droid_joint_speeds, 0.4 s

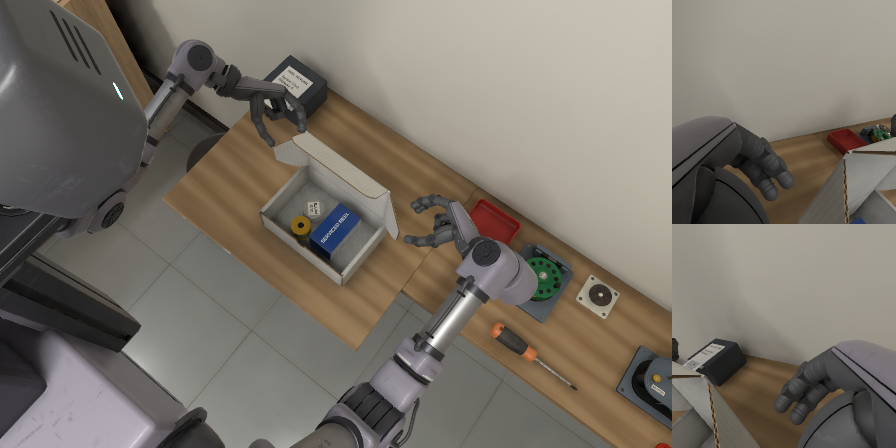R joints 25 11 82 64 -83 4, 557 -152 180, -33 73 -60, 93 35 -8, 55, tips 15 12 125, 24 81 125, 5 82 126, -11 40 66, -27 37 59. L joints 24 13 82 66 -83 4, 555 168 180, -32 -73 -60, -94 34 8, 55, tips 15 -12 124, 24 -82 125, 5 -82 125, -11 -40 66, -27 -38 59. Torso joints 556. Base. Camera 163 -250 1132, 29 21 -93, 61 -79 1

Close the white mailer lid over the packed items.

[0.21, -0.15, -0.27, -0.19, -0.04, -0.07, 0.43, 0.000, 0.000, 0.000, 0.000, 0.000, 0.000, 0.000, 0.000, 0.000, 0.000, 0.000, 0.000, 0.000, 0.000, 0.000, 0.21, -0.15, -0.26, -0.19, -0.06, -0.05, 0.42, 0.000, 0.000, 0.000, 0.000, 0.000, 0.000, 0.000, 0.000, 0.000, 0.000, 0.000, 0.000, 0.000, 0.000, 0.000, 0.000, 0.000, 0.000, 0.000]
